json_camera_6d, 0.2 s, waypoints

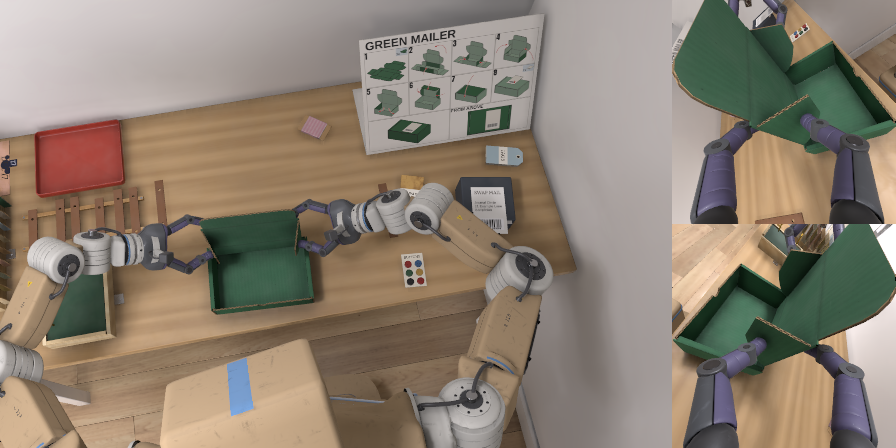R -76 14 1339, -82 16 54, -31 -93 -20, 40, tips 0 -29 146, 0 28 146. L -267 38 1328, 78 -7 62, -6 98 19, 39, tips 0 28 146, 0 -28 147. Base. Camera 1438, 0 -35 -94
{"right": {"position": [-0.076, 0.014, 1.339], "rotation": [-0.473, 0.335, -0.815, -0.313, -0.928, -0.200], "gripper": 0.040, "thumb": [0.000, -0.029, 0.146], "index": [0.000, 0.028, 0.146]}, "left": {"position": [-0.267, 0.038, 1.328], "rotation": [0.625, 0.184, -0.759, -0.064, 0.981, 0.185], "gripper": 0.039, "thumb": [0.000, 0.028, 0.146], "index": [0.000, -0.028, 0.147]}, "base": [0.000, 0.000, 0.000]}

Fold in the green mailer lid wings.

{"right": {"position": [-0.086, 0.013, 1.345], "rotation": [-0.511, 0.162, -0.844, -0.264, -0.964, -0.025], "gripper": 0.028, "thumb": [0.000, -0.024, 0.145], "index": [0.000, 0.021, 0.146]}, "left": {"position": [-0.259, 0.035, 1.334], "rotation": [0.614, 0.007, -0.789, 0.009, 1.000, 0.016], "gripper": 0.027, "thumb": [0.000, 0.022, 0.145], "index": [0.000, -0.019, 0.145]}, "base": [0.001, 0.001, 0.001]}
